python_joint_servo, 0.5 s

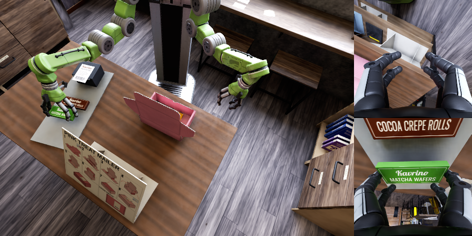R joints 21 27 52 36 44 -112 -71, 689 -397 67, 41 -1 -91, 3 100 0, 126, tips 18 -72 146, 18 70 147, -18 50 149, -18 -50 149. L joints 40 -13 93 35 95 -164 -46, 441 401 50, 14 -28 -95, 0 96 -28, 50, tips 19 33 147, 18 -33 147, -18 -33 147, -18 33 147. Torso joints 544. Base. Camera 1005 223 880, -45 -6 -89, -19 98 3
right.servo_j([0.373, 0.466, 0.913, 0.624, 0.776, -1.948, -1.247])
right.gripper.move(0.126)
right.move_thumb(0.018, -0.072, 0.146)
right.move_index(0.018, 0.070, 0.147)
right.move_middle(-0.018, 0.050, 0.149)
right.move_ring(-0.018, -0.050, 0.149)
left.servo_j([0.704, -0.235, 1.632, 0.615, 1.658, -2.869, -0.794])
left.gripper.move(0.050)
left.move_thumb(0.019, 0.033, 0.147)
left.move_index(0.018, -0.033, 0.147)
left.move_middle(-0.018, -0.033, 0.147)
left.move_ring(-0.018, 0.033, 0.147)
torso.move(0.544)
base.move(0.000, 0.000, 0.000)

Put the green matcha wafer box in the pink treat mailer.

right.servo_j([0.266, 0.078, 1.408, 0.747, 0.914, -2.293, -0.883])
right.gripper.move(0.110)
right.move_thumb(0.018, -0.061, 0.148)
right.move_index(0.018, 0.053, 0.150)
right.move_middle(-0.018, 0.049, 0.148)
right.move_ring(-0.018, -0.049, 0.149)
left.move_index(0.018, -0.032, 0.147)
left.move_middle(-0.018, -0.032, 0.147)
